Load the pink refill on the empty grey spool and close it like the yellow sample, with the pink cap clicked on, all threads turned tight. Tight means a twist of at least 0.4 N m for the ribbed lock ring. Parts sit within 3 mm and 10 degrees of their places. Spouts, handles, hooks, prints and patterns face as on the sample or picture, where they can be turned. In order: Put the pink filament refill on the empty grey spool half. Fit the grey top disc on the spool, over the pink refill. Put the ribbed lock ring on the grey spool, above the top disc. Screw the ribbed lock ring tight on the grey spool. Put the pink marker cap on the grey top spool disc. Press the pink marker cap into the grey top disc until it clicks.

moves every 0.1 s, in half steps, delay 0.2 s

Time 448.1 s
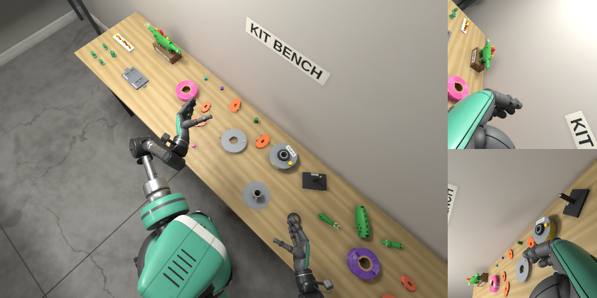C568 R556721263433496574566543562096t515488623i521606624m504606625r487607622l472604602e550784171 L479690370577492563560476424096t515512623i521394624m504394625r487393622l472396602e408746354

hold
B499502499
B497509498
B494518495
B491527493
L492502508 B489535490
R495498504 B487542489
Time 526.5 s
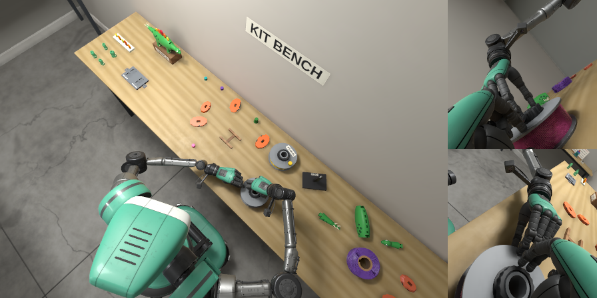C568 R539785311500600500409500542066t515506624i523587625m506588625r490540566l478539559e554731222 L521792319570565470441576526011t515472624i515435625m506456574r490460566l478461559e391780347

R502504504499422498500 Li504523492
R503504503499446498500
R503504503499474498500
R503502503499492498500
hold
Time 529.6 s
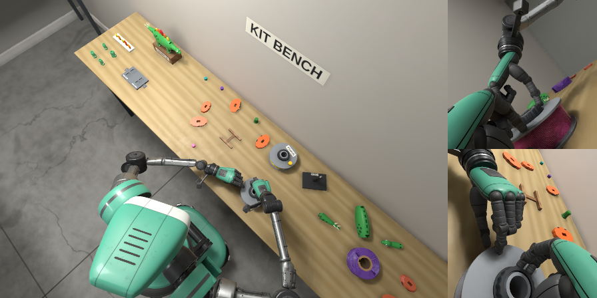C568 R539786311500600500483500598053t515514624i524582625m506582625r490543556l478542551e553725205 L521792319570565470440576526011t515472624i515435625m506456574r490460566l478461559e391781347

R505504502500514500500t506535490i497481497m500482495
Rt507533492i497482498m499482496
Rt508532492i497483497m499483496
Rt508531493i497484498m499484496
R507504501498512501500t508530494
R507506501498534501500t509530494i497485498
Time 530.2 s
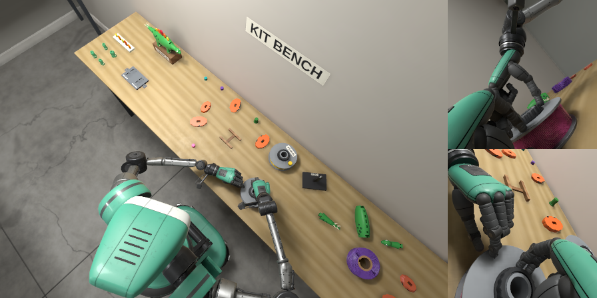C568 R539786311500600501494499600053t512514624i525581625m507582625r490543556l478542551e553724204 L521792319570565470441576526011t515472624i515435625m506456574r490460566l478461559e391781347

R507506501497552499500m499485497e500486509
R505506502497560499500
R508504503500550500500t511531493
R508504503500530500500
Rt516533493
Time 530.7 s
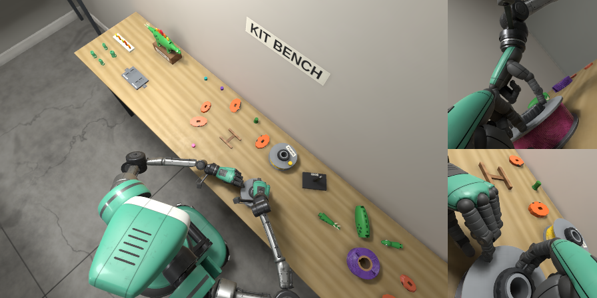C568 R538786311500600500527500596053t509512624i525579625m507581625r490543556l478542551e553722206 L521792320570565471440576525012t515472624i515434625m506456574r490460566l478461559e391780346

Li504525491
Rt518534493i496488498
R511504504499512498500
R511504504499524498500t519533493m498487497
R511504504499534498500
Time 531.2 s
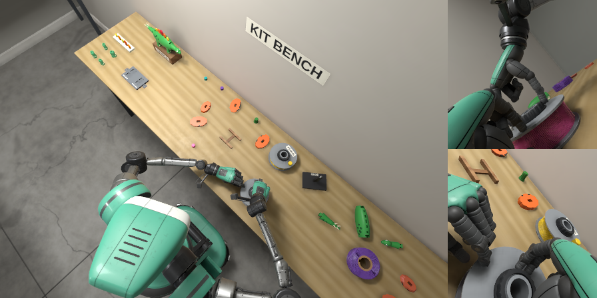C568 R538786311500600500535500594053t510511624i525578625m508580625r490543556l478542551e553722207 L521792320570565471440576525012t515472624i515434625m506456574r490460566l478461559e391780347

R511504504500540500500t519534492 Li504526491
R511504504500536500500t520535492
Rt521537491m497488497 Li505526491
R511504506499512498500
Li505527490
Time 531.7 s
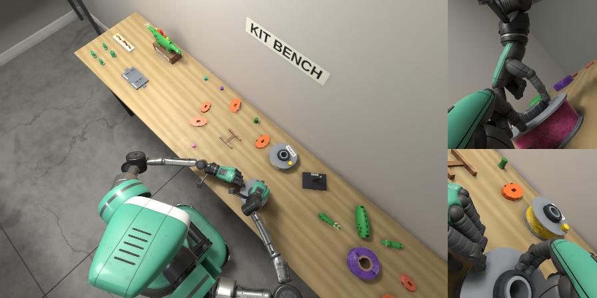C568 R538786310499600501554500584053t509509624i525576625m507578625r490543556l478542551e553722210 L521792321571565471440576525012t515472624i515433626m506456574r490460566l478461559e391780347

hold
R509502505500504500500t513522498i498495499m499495499 L497518493t500506501i503522492
R503502503500494500500t501502500i500499500m501500500 L498508495502502504500t500506500i503520492
R502502504499488498500t500499500i500501500m501501500e498494496 L495496498501500502500t500505500i503519492e493490510
R501502502499490498500t500499500i500502500m501502500 L485484505500500500500i503517493e483484512
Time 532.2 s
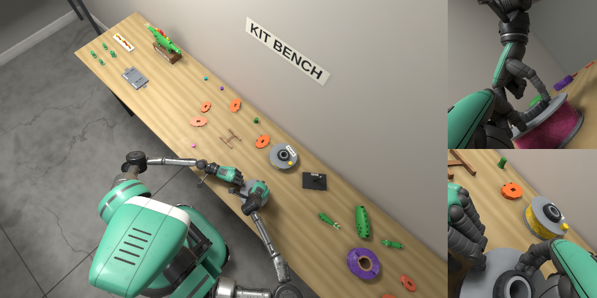C568 R538786311499600501551500586054t509508624i525576625m506578625r490543556l478542551e553723209 L521792321570565472440576525015t515476625i515435625m506456574r490460566l478461559e391780347

R502498499t500499500i499502500m500503500 L475476513i502512495e475480513
R500490500500506500500t499499500i499502500m500503500 L470472516500500500500i501504499e471478508
R500480500500510500500t501495500i499509500m500508500r500499502l500499501 L474478511i498486505e475482507
R500464500500512500500t503497500i499510500m500508500r500500504l501498505 L486488504i497481506
R500460500t504500500r500499504l500499503 Li498483504
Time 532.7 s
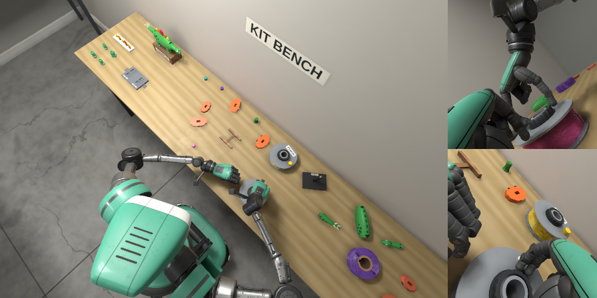C568 R538784311500600501550500586063t510504624i525581625m506583625r490543556l478542551e553721209 L516786323571565472440576525012t515478624i517446621m506456574r490460566l478461559e385775350

R500462500500504500500t504502500r500498506l501499505
R500474500r500498505l501499504
Rr500499504
Rr500500502l500500502
R500500500r500500502l500500501
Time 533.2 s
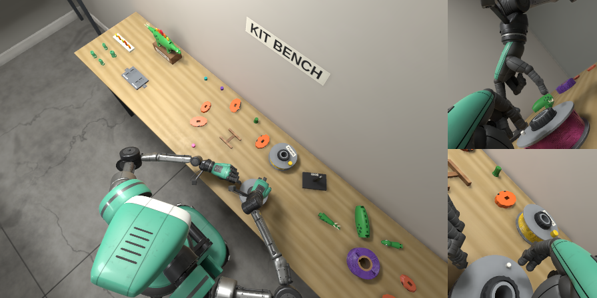C568 R538776311500600501554499584070t514504624i524589625m506589625r490540564l479539558e553718209 L515786323570565472440576525020t515478624i515429625m506456574r490460566l478461559e385775350

Rl500500501
R503494497 L492498508499498503500
R513480490 L479496522498496510500
R523464483 L464492538495492518500
R532452479 L447488554492490527500
R532452479 L437486565490488533500
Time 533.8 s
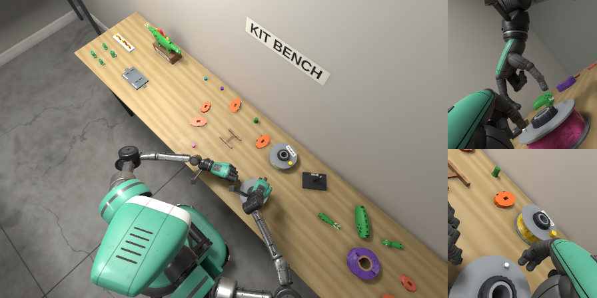C568 R540773310500600501554499584070t515504624i524589625m506589625r490540566l479539559e552718206 L513785326568568472436573523020t515478624i515429625m506456574r490460566l478461559e381769353

R525460482e492490477 L432486569487486534500
R517474488 L430488570485486535500
L429490573484486533500
R502500499 L430500575481486532500
L432502574481486530500
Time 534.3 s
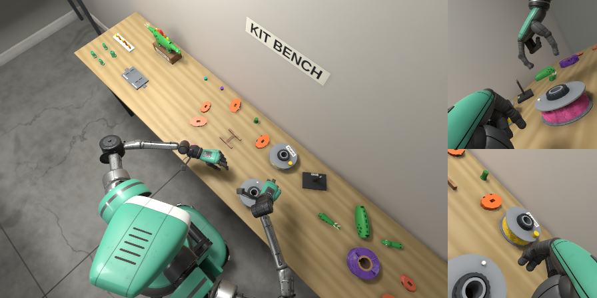C568 R546763305500600501554499584070t515504624i524589625m506589625r490540566l479539559e551716200 L495782343549582471416553506020t515478624i515429625m506456574r490460566l478461559e367748355

L432510574479488531500
L432516574478488529500
L431520572475486528500
L429524573475486528500
L431528572475486527500
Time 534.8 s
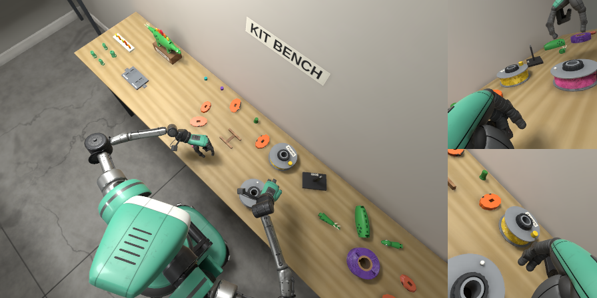C568 R547763305500600501554500584070t515504624i524589625m506589625r490540566l479539559e551716200 L476785362531586459405528487020t515478624i515429625m506456574r490460566l478461559e360740352

L435528570476488524500
L443526560478490519500
L458518543482492514500
L475512527489494509500
L490504511
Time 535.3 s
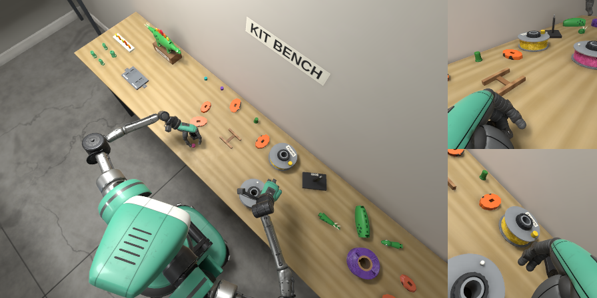C568 R547763305500600501554500584070t515504624i524589625m506589625r490540566l479539559e551716200 L459791379519580443404504473020t515478624i515429625m506456574r490460566l478461559e360740353

hold
hold
hold
hold
hold
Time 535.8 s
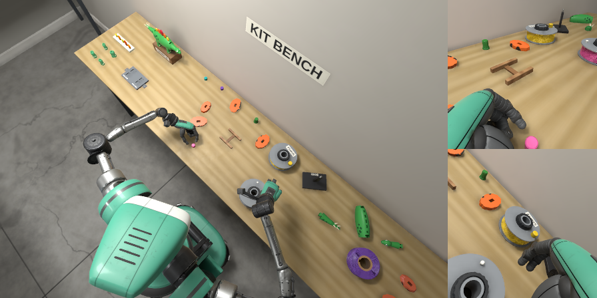C568 R547763305500600500554500584070t515504624i524589625m506589625r490540566l479539559e551716200 L456792381518579441404500471020t515478624i515429625m506456574r490460566l478461559e360741353

R498498496
hold
hold
hold
L502512495t501499500
L506526489t501492499i501506499m500500499r500500499
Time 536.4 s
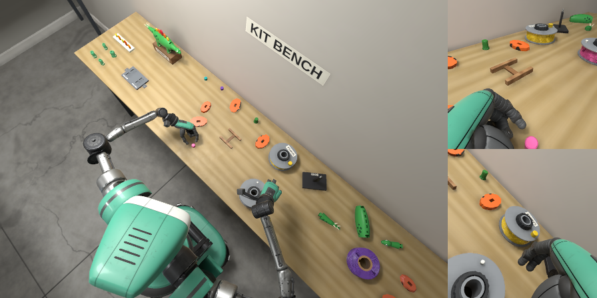C568 R546763305500600501554500584070t515504624i524589625m506589625r490540566l479539559e551717200 L456792381518579441404500471020t515478624i515429625m506456574r490460566l478461559e360741353

L507530486t500498500i500501500m500501500r499500500
L504524489t500494499i500505499m500500499r500500499
L500516496t501487497i501512497m500500497r500500497l501499498
Lt500499500i500500501m500499500r500500501l501500500
Lt499506502i499495502m500500502r500500501l500500501
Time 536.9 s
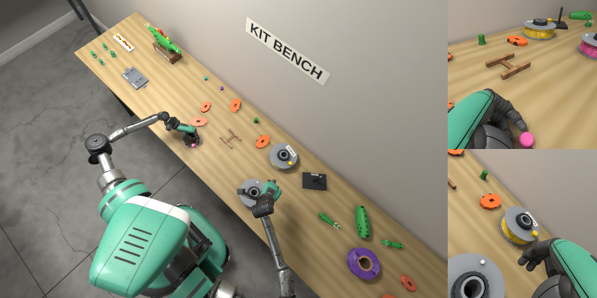C568 R546763305500600500554500584070t515504624i524589625m506589625r490540566l479539559e551717200 L458798378518579441404500471008t516470623i516436624m506457573r490460565l479461558e361743353

Lt499509502i499494502m500500502
Lt499501501i499501500
Lt500494500i500506500
hold
Lt499494500i500506500
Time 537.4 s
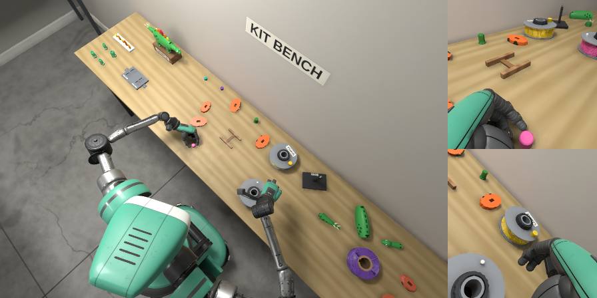C568 R546763305500600501554500584070t515504624i524589625m506589625r490540566l479539559e551717200 L458798379518579441404500471013t516473625i515433626m506456574r490460566l478461559e361743353

Lt499498499i500503499
Lt500494498i501508498m500500499r500500499l501500499
Lt501488496i502512496m500500497r500500497l501500497
Lt500489497i501510497
Lt500494498i501505498m500500497r500500497l501500497
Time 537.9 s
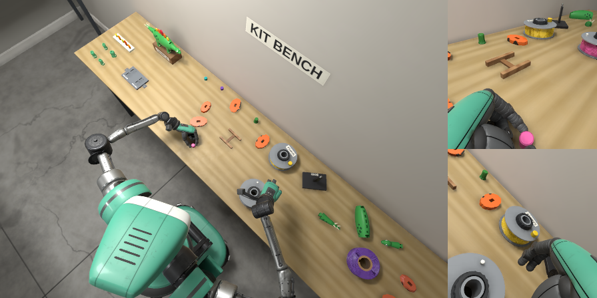C568 R546763305500600500554500584070t515504624i524589625m506589625r490540566l479539559e551717200 L458798379518579441404500471006t516469624i515438625m507456573r490460565l479461558e361743353

Lm500500497r500500497l500500498
Lm500500497l500500498
Lm500500497r500500497l500499498
hold
Lt500494499m500500497r500499498l500499499
L500496500
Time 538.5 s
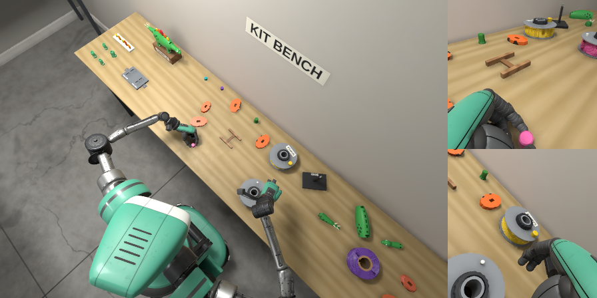C568 R546763305500600500554500584070t515504624i524589625m506589625r490540566l479539559e551717200 L458798379518579441404500471007t516468624i516437625m507456567r490460559l479460554e361743353

L500486500
L500476500
L500466500
L502462499
L502474499
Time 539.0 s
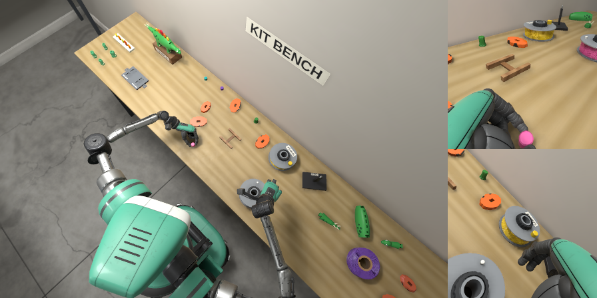C568 R546763305500600500554500584070t515504624i524589625m506589625r490540566l479539559e551717200 L458794379518579441404500471007t515469624i516437625m507456565r490459558l478460553e360741352

hold
hold
hold
R513490499 L519490487
R530480498 L543482472e513504510
R549468496 L567472458e524510515
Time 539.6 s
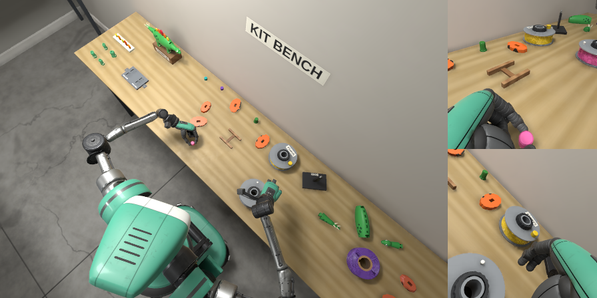C568 R546763305500600500554500584070t515504624i524589625m506589625r490540566l479539559e551717200 L458791379518579441404500471007t515469624i516437625m507456565r490459558l478460553e360740353

R562462497 L584468448e535518520
R566458497 L594472441e547524523
R559464496 L595482438
R547470497 L597490438500500500500
R531478497 L598496439t501493498i500506499r499499499l500499499
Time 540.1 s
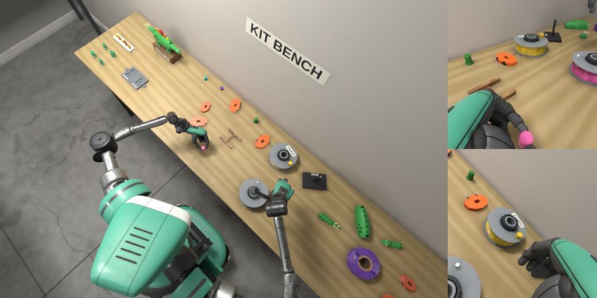C568 R561755304500600500554500584070t515504624i524589625m506589625r490540566l479539559e550716198 L478784366518579441404500471007t515469624i516437625m507456565r490459558l478460553e370745358

R517488499 L598498439t502491498i501507499m500499499
Re498492501 L598498439t502490497i501509498r500499499l500499499e582522516
L597500438502500499500t502489497i502511497m500499498r500499498l500500499e586516512
R497500499 L597500438t501488496i502513496e589514509
L597500438t501487496i502514496e593514503
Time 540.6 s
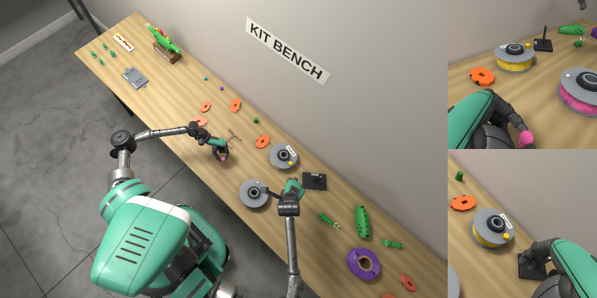C568 R567751304500600500554500584070t515504624i524589625m506589625r490540566l479539559e550715199 L504783350517579440404499472006t516467624i515437626m507455564r490458557l478458552e391752362

L597500438e594512496
L594498441e594506489
L590500445t500487496e589504485
L570500456
L548500470
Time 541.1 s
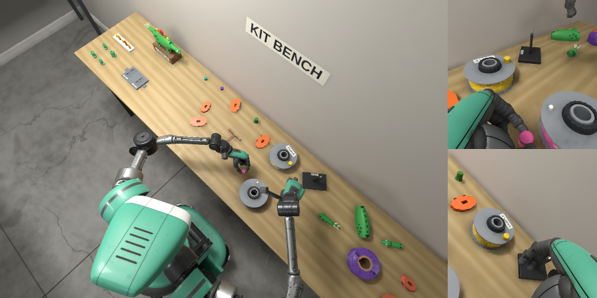C568 R566751304500600500554500584070t515504624i524589625m506589625r490540566l479539559e550715198 L529783334517579441404500472006t517467624i515438625m507455563r490457556l478459551e416755361

L522500486
Lt501492497i502509497l500499499
Lt500495498i501506498
L498500501m500500501r500500501l501500500
L502500499i500505499l501501501
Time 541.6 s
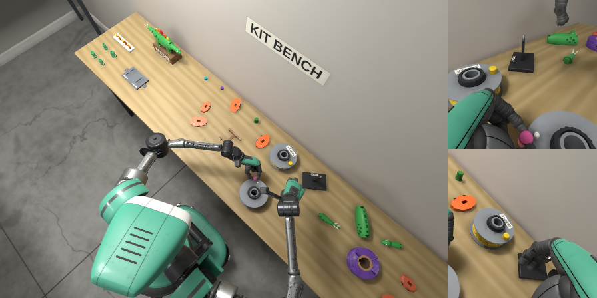C568 R566751304500600500554500584070t515504624i524589625m506589625r490540566l479539559e550715198 L538783328517579441404500471006t516468624i516438625m507455563r490457556l478458551e422755359

L507500490m500501502
L512498484
L516498478
L514498478
L511502484
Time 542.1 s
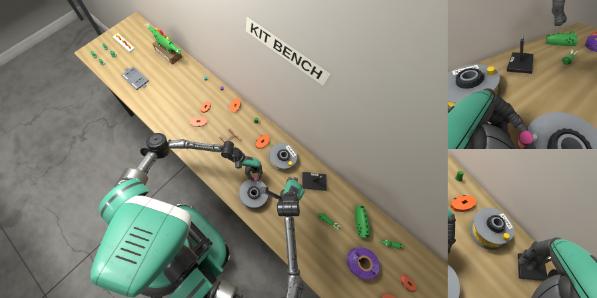C568 R566751304500600500554500584070t515504624i524589625m506589625r490540566l479539559e550715198 L540783326518579441404500471006t516468624i515437626m507456565r490458557l478459552e425755358

L504506494
L500510500
L500510500
L500512500
L499512498
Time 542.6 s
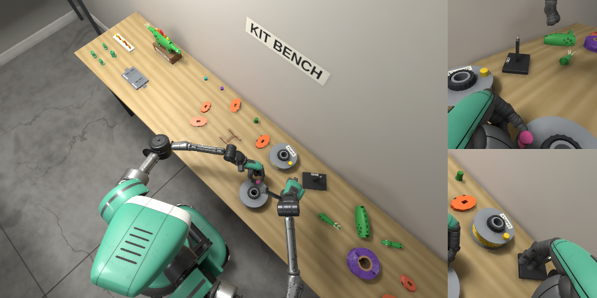C568 R566751304500600500554500584070t515504624i524589625m506589625r490540566l479539559e550715198 L542785324518579441404500471006t516468624i515437626m507456565r490458557l478459552e426756358

hold
hold
hold
Lt500498500i500503499
Lt500501500i500501500
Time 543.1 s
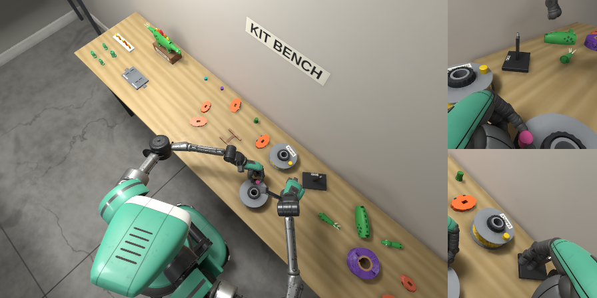C568 R566751304500600500554500584070t515504624i524589625m506589625r490540566l479539559e550715198 L542786324518579441404500471006t516468624i515437626m507456565r490458557l478459552e426757357

Li500499500
Lt500501500i500498500
L500500500t500502500i500497500
Lt500503500i500497500
Lt500505500i500494500m500500502r500500502l500501502
Li499494500r500500504l500501503
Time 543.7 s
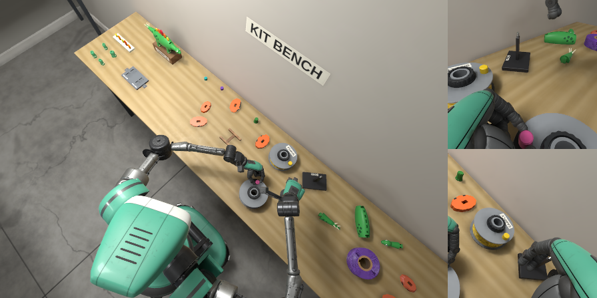C568 R566751304500600500554500584070t515504624i524589625m506589625r490540566l479539559e550715198 L542787324518579441404500471011t516471624i515435625m507456565r490458557l478459552e426757357

Lt499503501i499495500m499500506r500501503
Lm499500506r500501502l501502503
L500496500504500500500m500500502r500502504l501502503
L500488500512500503500m500500502l501501503
L503478497520500506500i500502500m500500502r500501503
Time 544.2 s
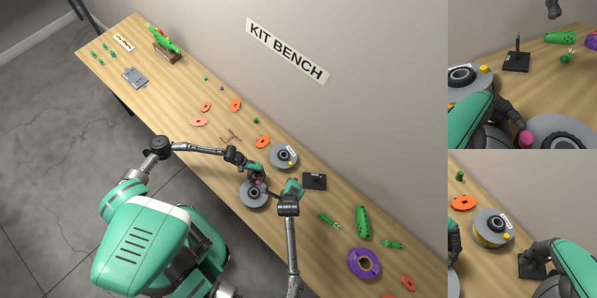C568 R566751304500600500554500584070t515504624i524589625m506589625r490540566l479539559e550715198 L542786324518579442404500471018t515475625i515428625m506456571r490459562l479461556e426757357

L507472495528500509500i500503500r500500502l500500501
L509476496535500511500m500500502r500500502l500500501e535452500
L514484498537500510500e540452496
L517490499537500510500i500501500l500499501
L517492499535500511500
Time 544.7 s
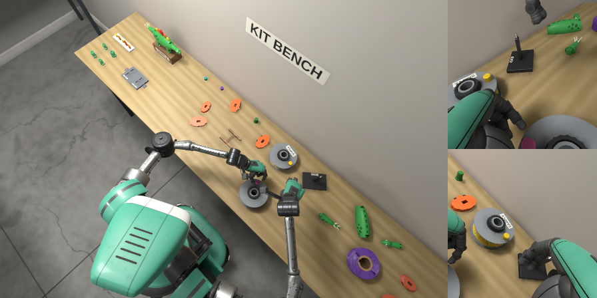C568 R566751304500600500554500584070t515504624i524589625m506589625r490540566l479539559e550715199 L544782324511593464404500471017t515476625i515430625m506457573r490460566l479462559e433747358

L515492500530500509500
L511494500520500506500
L504498500512500503500
hold
hold
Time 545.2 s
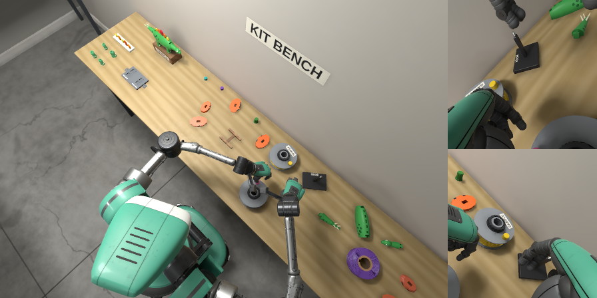C568 R566751304500600500554500584070t515504624i524589625m506589625r490540566l479539559e550715199 L547781325504599486404500471017t515476625i515430626m506457574r490460566l478461559e441740354

hold
L504506498
L507514497
L505518498500502500500
L501516497
L499520498
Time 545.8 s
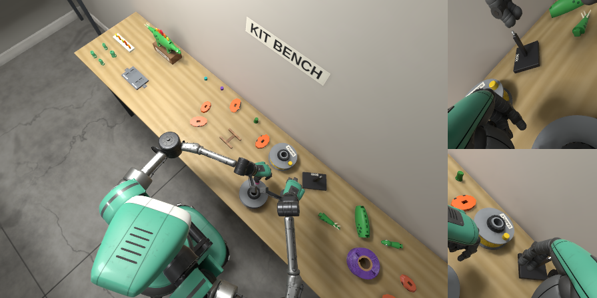C568 R566751304500600500554500584070t515504624i524589625m506589625r490540566l479539559e550715199 L548782324504599487404500471017t514476625i515430626m506457574r490460566l478461559e442741353

L500524500t501500500
L500530500
L500536500t502500500
L500542500
L499548503
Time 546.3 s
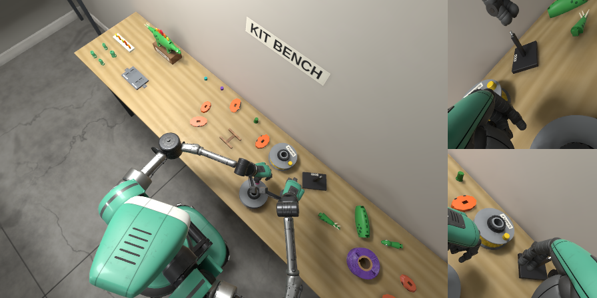C568 R566750303500600501554499584070t515504624i524589625m506589625r490540566l479539559e550715199 L548783324504599487404500472017t513476624i515430626m506457574r490460566l478461559e442742353

L501554502t503500501
L501558502
L501560502t504501502
R509506505 L508506503t504503502i500499500
hold
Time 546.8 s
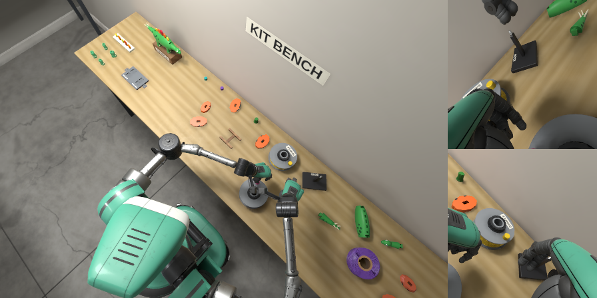C568 R565750303500600501554499584070t515504624i524589625m506589625r490540566l479539559e550715199 L547783324504599487404500472016t513474623i515430626m506457574r490460566l478461559e443742353

L510506502t504506502
Lt501500501
hold
Lt500499500
L500506500500500500500
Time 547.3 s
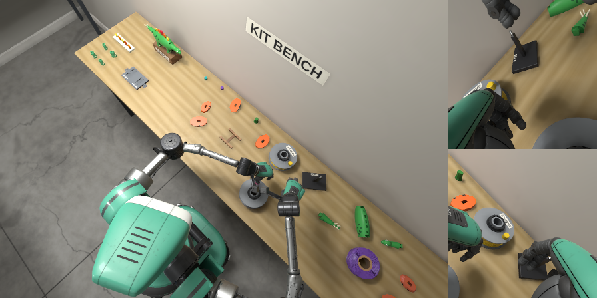C568 R566751304500600500554500584070t515504624i524589625m506589625r490540566l479539559e550715199 L549783324503599486404499472020t516478625i515429626m506457574r490460566l478461559e443742353

L500504500t499500500
L500502500t499500500
L496500500
L486496498499500498500t499500499
L476494495
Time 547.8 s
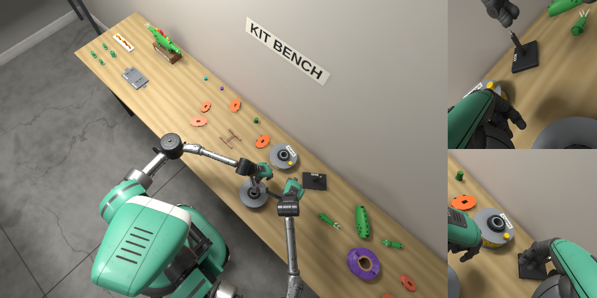C568 R566751304500600500554500584070t515504624i524589625m506589625r490540566l479539559e550715198 L548783324503599487404499472019t516477625i515429626m506457574r490460566l478461559e443742353

L471498493
L473508492
L482516495
L495518498500500500500
L500512500
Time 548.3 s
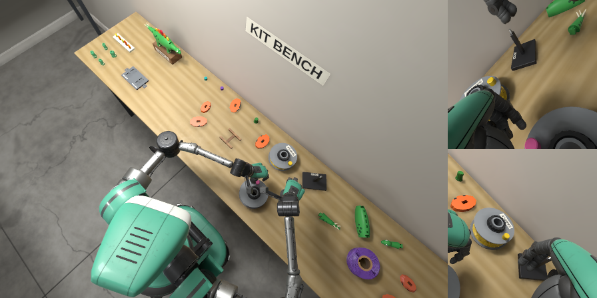C568 R566751304500600500554500584070t515504624i524589625m506589625r490540566l479539559e550715198 L543783323504599486404500472019t515477624i515429626m506457574r490460566l478461559e438743356

hold
hold
L499500498502498499500i500502500
L499502498t500494501i500506500
Lt500489501
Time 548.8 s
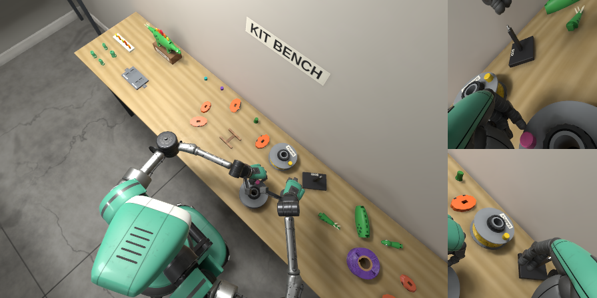C568 R566751304500600500554500584070t515504624i524589625m506589625r490540566l479539559e550715199 L542785323504599486404500472019t515477624i515429626m506457574r490460566l478461559e438744356

Lt500490500i500506500
Li500506500
L500500500t500499499i500504499r500500499
Lm500500499l501500499
Li500502499r500500498
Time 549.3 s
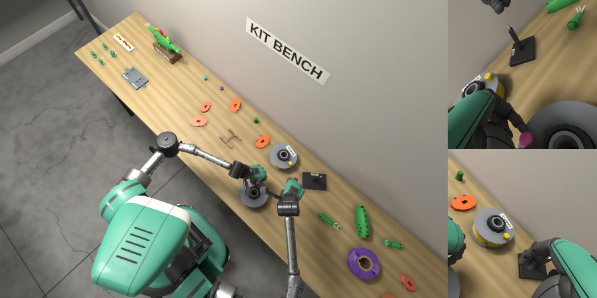C568 R566751304500600500554500584070t515504624i524589625m506589625r490540566l479539559e550715199 L542785323505599487404501471007t515469625i515437626m506457574r490460566l478461559e438744356

L499498498t500498499m500500498l500500499
L499496498l500500499
L500494500
L500492500
hold
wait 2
